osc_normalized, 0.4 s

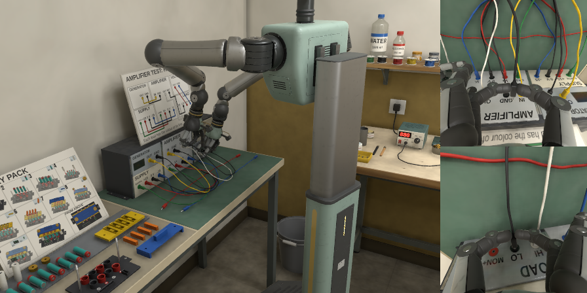R 606 14 41, 19 19 -96, -30 94 13, 4, tips 0 -12 129, 23 100 131, 0 9 131, -23 101 130. L 490 230 167, 22 14 -97, -23 97 8, 5, tips 0 13 128, 23 -77 145, 0 -10 131, -23 -76 146. Base. Camera -892 1245 815, 70 -61 -36, -66 -75 -3

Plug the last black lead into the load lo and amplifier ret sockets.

[0.040, 0.018, 0.008, 0.000, 0.000, 0.000, 1.00, 0.000, 0.027, 0.001, 0.000, 0.000, 0.000, 0.000, -0.028, 0.001, 0.000, 0.000, 0.000, 0.000, 0.000, 0.000, 0.000, 0.000, 0.000, 1.00, 0.000, 0.000, 0.000, 0.000, 0.000, 0.000, 0.000, 0.000, 0.000, 0.000, 0.000, 0.000, 0.000, 0.000, 0.000]
